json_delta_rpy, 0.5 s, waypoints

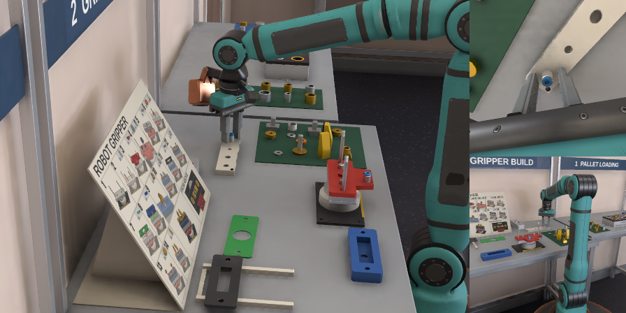R 561 -206 27, 0 0 -100, 77 64 0, 29. Camera 729 1506 798, -9 -90 -43, -100 9 3

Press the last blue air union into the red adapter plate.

{"arm": {"position": {"x": -0.4, "y": 0.0, "z": -0.2}, "rotation": {"roll": 0.2, "pitch": -0.4, "yaw": 0.0}, "grip": 0.00}}
